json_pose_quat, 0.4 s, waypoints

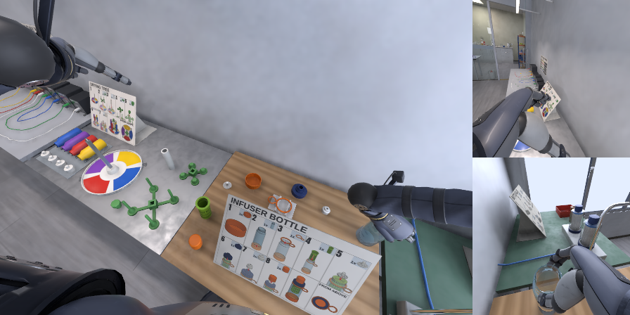R 443 -440 177, 43 -42 -80, -71 -71 0, 50, tips 15 12 125, 24 77 125, 7 78 125, -10 40 60, -21 40 55. L 481 394 578, 74 -9 -67, -29 -93 -20, 96, tips 15 12 123, 21 -106 124, 4 -106 125, -13 -107 122, -28 -104 102. Base. Camera 127 15 753, 65 13 -75, 20 -98 0
{"right": {"position": [0.443, -0.440, 0.177], "rotation": [0.120, 0.876, -0.364, 0.293], "gripper": 0.050, "thumb": [0.015, 0.012, 0.125], "index": [0.024, 0.077, 0.125], "middle": [0.007, 0.078, 0.125], "ring": [-0.010, 0.040, 0.060], "little": [-0.021, 0.040, 0.055]}, "left": {"position": [0.481, 0.394, 0.578], "rotation": [0.032, -0.897, 0.178, -0.403], "gripper": 0.096, "thumb": [0.015, 0.012, 0.123], "index": [0.021, -0.106, 0.124], "middle": [0.004, -0.106, 0.125], "ring": [-0.013, -0.107, 0.122], "little": [-0.028, -0.104, 0.102]}, "base": [0.000, 0.000, 0.000]}

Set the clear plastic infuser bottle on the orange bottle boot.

{"right": {"position": [0.452, -0.417, 0.216], "rotation": [0.097, 0.902, -0.290, 0.303], "gripper": 0.035, "thumb": [0.019, 0.054, 0.112], "index": [0.021, 0.055, 0.120], "middle": [0.006, 0.057, 0.119], "ring": [-0.010, 0.040, 0.058], "little": [-0.021, 0.040, 0.053]}, "left": {"rotation": [0.032, -0.897, 0.178, -0.404]}}
